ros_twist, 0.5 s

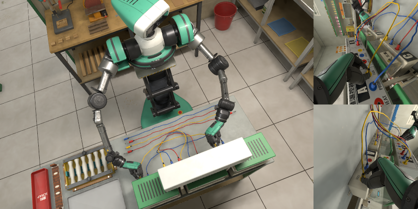R 663 -340 54, 83 2 -55, -3 100 0, 0, tips 17 38 124, 16 58 126, 7 45 63, -10 43 56, -22 42 51. L 686 119 246, 80 -2 -61, 3 100 0, 0, tips 16 -39 124, 17 -58 125, 7 -45 62, -11 -43 56, -22 -42 51. Base. Camera 927 -148 1370, -46 4 -88, 33 94 -12

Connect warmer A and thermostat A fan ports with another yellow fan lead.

right_twist: {linear: {x: -0.017, y: 0.000, z: -0.004}, angular: {x: -0.03, y: -0.05, z: 0.00}}
right_gripper: {position: 0.000}
right_thumb: {thumb_x: -0.004, thumb_y: -0.058, thumb_z: 0.026}
right_index: {index_x: -0.011, index_y: 0.062, index_z: 0.029}
right_middle: {middle_x: 0.000, middle_y: 0.000, middle_z: 0.000}
right_ring: {ring_x: 0.000, ring_y: 0.000, ring_z: 0.000}
right_little: {little_x: 0.000, little_y: 0.000, little_z: 0.000}
left_twist: {linear: {x: -0.018, y: 0.000, z: -0.002}, angular: {x: 0.02, y: -0.08, z: 0.02}}
left_gripper: {position: 0.000}
left_thumb: {thumb_x: -0.003, thumb_y: 0.055, thumb_z: 0.024}
left_index: {index_x: -0.008, index_y: -0.056, index_z: 0.026}
left_middle: {middle_x: 0.000, middle_y: 0.000, middle_z: 0.000}
left_ring: {ring_x: 0.000, ring_y: 0.000, ring_z: 0.000}
left_little: {little_x: 0.000, little_y: 0.000, little_z: 0.000}
cmd_vel: {linear: {x: 0.001, y: 0.000}, angular: {z: 0.001}}
